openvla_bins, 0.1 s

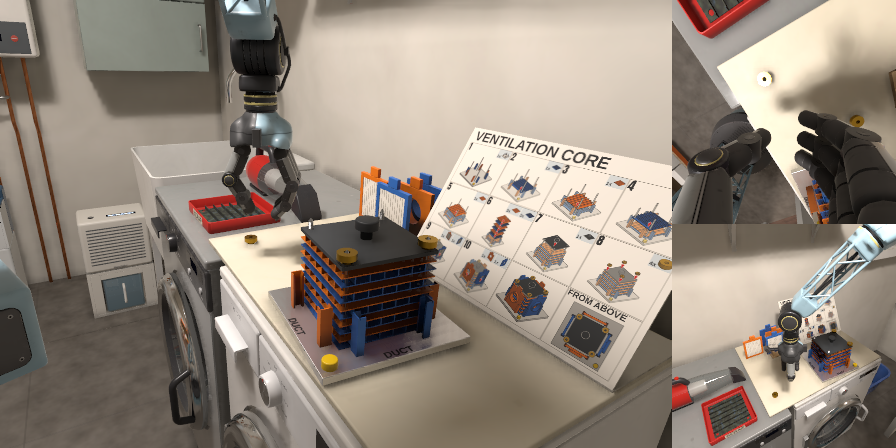R -140 -40 856, -3 94 35, 100 2 2, 34, tips 0 -30 176, 30 27 178, 0 28 178, -30 27 178. Base. Camera 402, 3 -93 -36

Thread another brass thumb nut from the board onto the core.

122 131 142 129 102 118 57 128 128 128 128 128 128 128 128 128 128 128 128 128 128 128
